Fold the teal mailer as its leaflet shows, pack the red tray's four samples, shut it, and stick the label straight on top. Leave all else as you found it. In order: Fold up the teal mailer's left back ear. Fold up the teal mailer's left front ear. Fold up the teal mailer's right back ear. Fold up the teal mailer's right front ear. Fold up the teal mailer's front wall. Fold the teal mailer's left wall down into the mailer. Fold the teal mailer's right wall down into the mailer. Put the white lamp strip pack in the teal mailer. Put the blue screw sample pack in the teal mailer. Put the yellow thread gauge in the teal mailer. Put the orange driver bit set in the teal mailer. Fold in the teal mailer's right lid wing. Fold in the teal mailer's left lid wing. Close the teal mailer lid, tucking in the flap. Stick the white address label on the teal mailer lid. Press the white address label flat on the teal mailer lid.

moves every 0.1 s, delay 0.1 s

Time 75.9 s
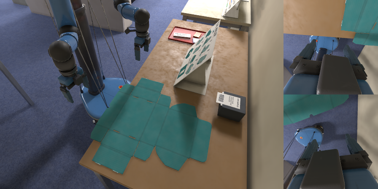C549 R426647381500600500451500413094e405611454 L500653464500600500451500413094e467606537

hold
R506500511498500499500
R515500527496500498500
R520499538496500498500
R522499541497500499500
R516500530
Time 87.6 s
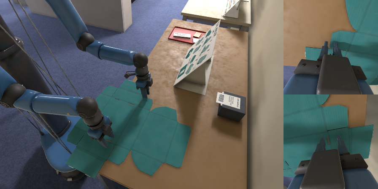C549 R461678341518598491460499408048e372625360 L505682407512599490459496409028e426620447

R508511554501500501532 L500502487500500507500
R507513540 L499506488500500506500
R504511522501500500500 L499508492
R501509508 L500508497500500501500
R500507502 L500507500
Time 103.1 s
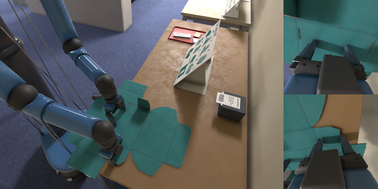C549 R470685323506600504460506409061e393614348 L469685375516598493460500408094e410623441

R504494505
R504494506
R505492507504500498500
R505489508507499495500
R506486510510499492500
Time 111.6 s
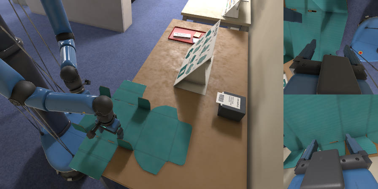C549 R464682346500600501591501458094e385620359 L431684377526591467415538536094e389627472

R503509498
R500507500 L500500500500500500500
R499507501
R499510501 L503498499
R498515501500500500500 L506496498
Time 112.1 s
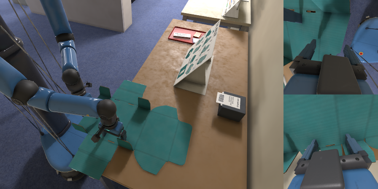C549 R466686344500600500592500462093e388618358 L432686376526591467415538536094e390627470

R498516501 L506491497
L506485497
L508481496500500501500
L510480496
L514480494500500501500
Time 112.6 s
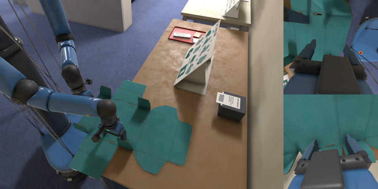C549 R466686344500600500592500461093e389618358 L434678375524591467414536536094e390628468

R498516501 L517481492500500501500
L520482490500500500500
L523485489500500499500
L524489489500500500500
L524492489
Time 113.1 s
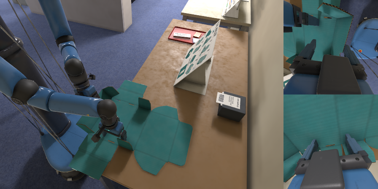C549 R466686344500600500592500461093e389618358 L442668372521593469413532537094e394628460

L524494491
L523496493
L516501495
L508507498500500500500
L505516500500500501500
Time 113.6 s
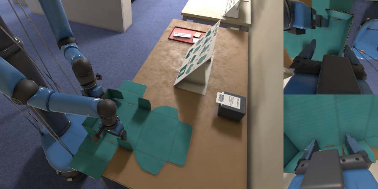C549 R466686344500600500592500461093e389618358 L449667370521593469413532537094e397627455

L505525500501500504500
L506530500503500507500
L506530500505500510500
L505526500506500514500
L505522499506500516500
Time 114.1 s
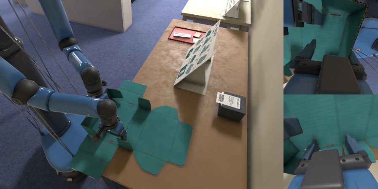C549 R466686344500600500592500461093e389618358 L450680370508596474409518538094e400627452

L504516499505500513500
L503512500504500509500
L503510500503500506500
R498514501 L503510500502500504500
R498503501 L503511500
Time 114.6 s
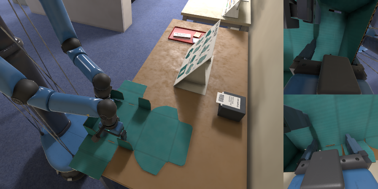C549 R466686344500600500592500461093e389618358 L451685370492598481408500539093e407624444

R500491500 L503511500502500503500
R516483493
R530482486 L500511501
R536484483
R535486484
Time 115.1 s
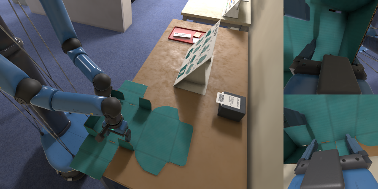C549 R473679341500600500592500462094e394616356 L451685370492598481408500539094e407624444

R522492490
R508498496
hold
hold
hold
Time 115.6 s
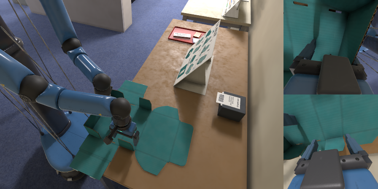C549 R481676338500600500592500462094e403609354 L451685370493598481408501539094e407624444

hold
hold
R502503500
hold
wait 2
R499502484500499500500
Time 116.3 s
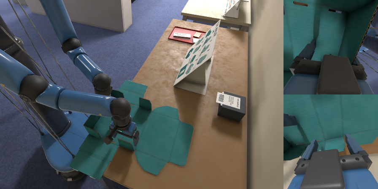C549 R481676338500600500592500462094e403609354 L451685370493598481408501539094e407624444

R496502473500498500500
R493502482
R491500496
R491496503500500501500
R491493504
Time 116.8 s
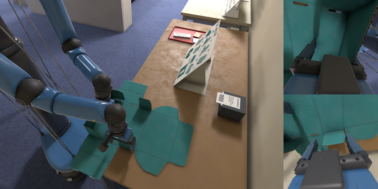C549 R476675331501600500593499463094e399612352 L452685370493598481408501539094e407624444

R490492504
R488492505
R487493505
R487493505
R485494506
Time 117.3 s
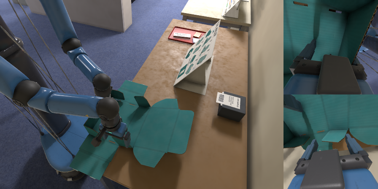C549 R471669333502600499593498463094e394615353 L452685370493598481408501539093e407624444

R483495507501500502496
R482497507
R482500507501499502486
R481504508
R480506508501500503489
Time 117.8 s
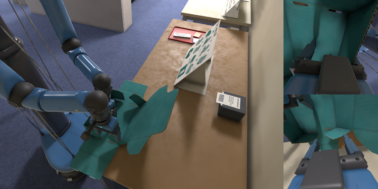C549 R463665337502600499593498463081e387619355 L451685370493598481408501539094e407624444

R482509507
R484511506
R486514505
R490516504
R493514502
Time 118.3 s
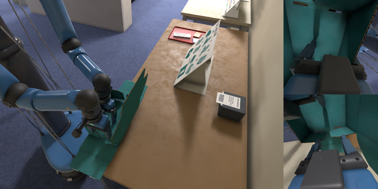C549 R455667340502600500593498463068e378623358 L451685370493598481408501539094e407624444

R494514502
hold
hold
R497514506500500503515
R498514510
R499514512501500502500
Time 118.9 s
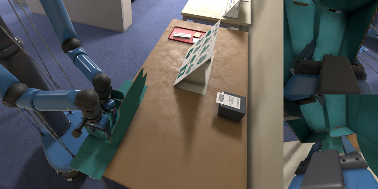C549 R455667341502600499593498463068e378623359 L451685370493598481408501539094e407624444

R499514512 L500509501
R495516512 L501500499501499502500
R496515510 L503488498500498499500
R495516507 L505467504499499499500
R494517503 L507451514499499500460
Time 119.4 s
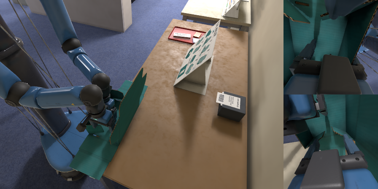C549 R457668347502600500593498463082e379623360 L452684370495598480407503537094e406625445

R493517501 L510451524499496501460
L514459532498493502460
L520476543495486503500
L526490552493480502500
L528496556492477502460
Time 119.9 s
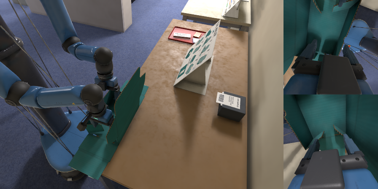C549 R457668348502600501593498463082e379623360 L459661385497596474403504525081e404626453

L527497556491476502460
L523501552490476503460
L517505547489476505462
L508509535484477510500
L500513524479477513500
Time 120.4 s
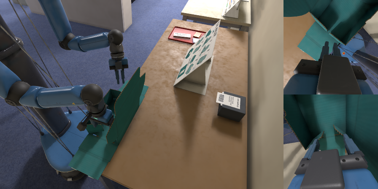C549 R457668348502600501593498463082e379623360 L472661415507590457402498481009e394628463

L496517518477477515500
L494518516476477515500
L494518516476477514500
L494519518477480512500
L495525523480490497500
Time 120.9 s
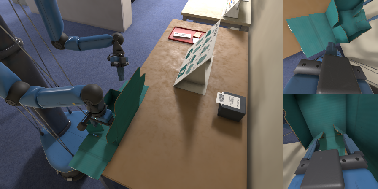C549 R457668348502600501593498462082e379623360 L469669426511565425424457451000e383627463

L496531527483498479500
L496535526488499472500
L498537522492498473500
L503536510496498483500
L509532497499499494500
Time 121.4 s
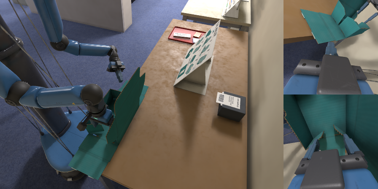C549 R457668348502600501593498462082e379623360 L467686440533532411416468457000e386628461

L516520487
L520505483
L516484489502500502500
L509466497503500504540
L503458497503501509540
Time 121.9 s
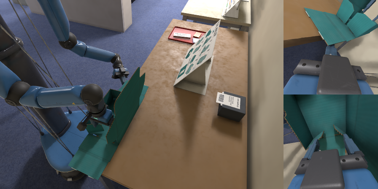C549 R457668348502600500593498462082e378623360 L475690436535530411415471456000e391628463

L501456492504502514540
L500459485505503519540
L497462478506504523540
L495468472506503524535
L493474468507501522500
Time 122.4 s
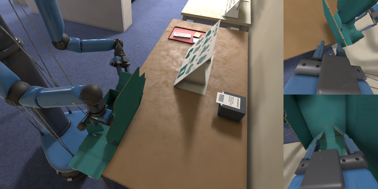C549 R457668348502600501593498462082e379623360 L474669430520546414424451456049e386628462

L495485478504500514500
L498495491501500505500
hold
hold
hold
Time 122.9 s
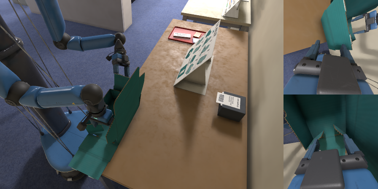C549 R457668348502600501593498463082e378623360 L472662422509555417436440453070e387628463

hold
L501500498
L501499497
hold
L501500498500500501500
hold
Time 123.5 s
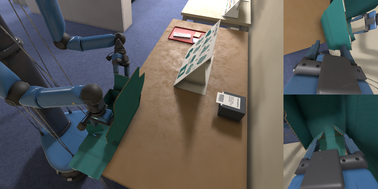C549 R457668348502600501593498463082e378623360 L472662422509555417436439453070e387628463

hold
L495498481503500507500
L491497469505500513500
L501503492503500510500
L514511524501501505500
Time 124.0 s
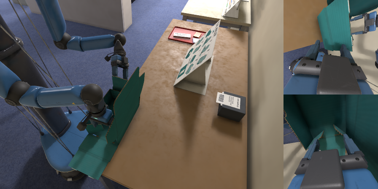C549 R457668348502600500593498463082e378623360 L469661415503559419442435451070e388628464

L523519535499501503500
L529522529498501502500
L536516511
L539506493501500501500
L529494478503500502500
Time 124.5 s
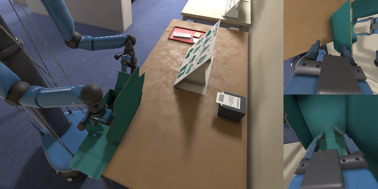C549 R457668348502600500593498463082e378623360 L484669427498557418445431453070e409626466

L515485468503499502500
L501482461
L491482458502499500500
L487484461
L488486467501499499500
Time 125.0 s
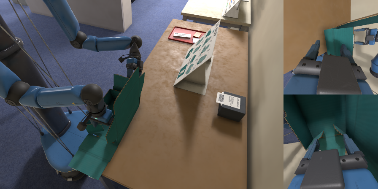C549 R457668348502600501593498463082e378623360 L487661408497561421447432450070e409626462

L490490474501499499500
L493495480502499499500
L493504482504498499500
L494511483506497498500
L494516485509496497500
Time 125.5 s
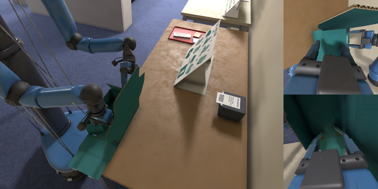C549 R457668348502600500593498463082e378623360 L482658397501564423447435445070e405627461

L495520488512495496497
L495522491514494495500
L496522495513494495500
L493519499511495496497
L491515501509496497492
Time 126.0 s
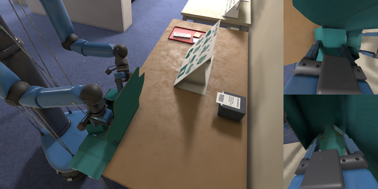C549 R457668348502600501593498463082e378623360 L479669392515579440449454427067e398628461

L494516501508497497500
L497520499508497497489
L501520498509495496500
L501522497510495495490
R496514499 L504519498509495495486
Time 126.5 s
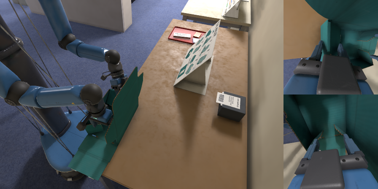C549 R457668348502600500593498463082e378623360 L477676393525586455453470417051e395628462

R496512499 L504515497508496496481
R497511500 L504511499507496497500
R498509501 L504508500506496498490
R498507500 L505508503507496498490
R498506500 L506507505508497498490
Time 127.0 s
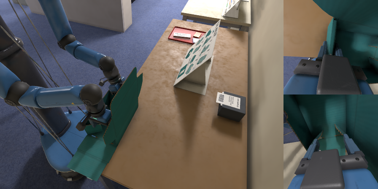C549 R456668347502600500593499462082e378623360 L478680395536589472458488410025e395628461

R498505500 L507507507508497498490
R498505500 L507507508508496497490
R499505500 L506507507507497497490
L505507505504499499491
L504506503503499500492
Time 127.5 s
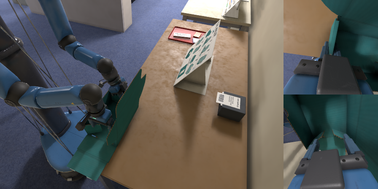C549 R456667347500600500593500463083e378623360 L480680396540590481463498407017e396628460

L504506503503499500492
L503506503502499500493
L503506503502499500500
hold
hold
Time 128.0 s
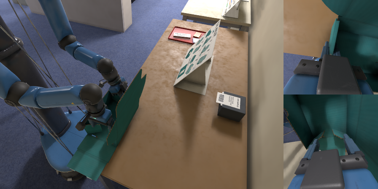C549 R456667347500600500593500463083e378623360 L480680396541589482462499407014e396628460

hold
hold
L503510503502499500508
L503513503
L502515503501499501508
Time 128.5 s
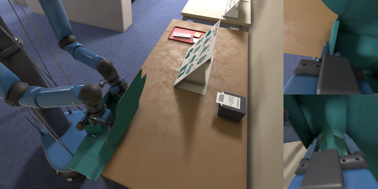C549 R456667347500600500593500463083e378623360 L480680397541589483462500408015e396628460

L502515502
L502513502
L502514502
L502516502
L502517502
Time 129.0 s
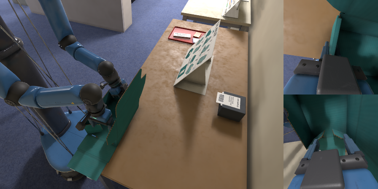C549 R456667347501600500593500463082e378623360 L480683397540590483462500407014e397627459

L503517502
L503517502
hold
hold
R493497493500502500460 L503515502500499498490
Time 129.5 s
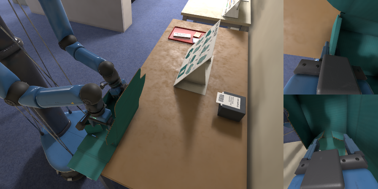C549 R456667348501600500593500463082e378623360 L480684397539591484462500407014e398627459

R485488486502507499460 L503513502
R481486480508516493460 L503510501
R479490476514525488500 L503509501499499498500
R477494476518529486460 L503508501
R476496477519530486460
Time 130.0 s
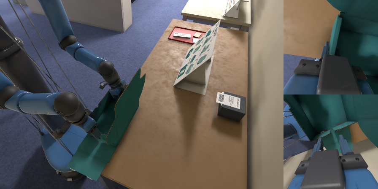C549 R444661337519597516574497433042e363627359 L480684397539591484463500407013e397628459

R478501481520529488460
R480507485523527491460
R481513488526525493460
R482518490528524493473
R483520492529523493500
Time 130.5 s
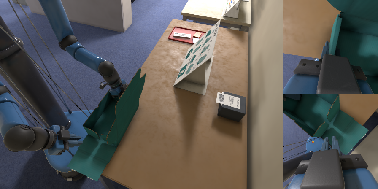C549 R432666329550577539533525409000e349628365 L480684397539591484463500407013e397628459

R483520491527522492500
R481522489519517487500
R479526487508510480500
R479529484497505474500
R480531483490502471500
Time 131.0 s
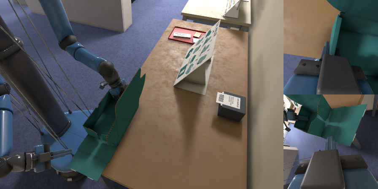C549 R421677323577547543521545413000e347628369 L480684397539591484463500407013e397627459

R488537487490500479500
R499542492494499491500
R513530496498499498500
R524512498
R520489499500500502500
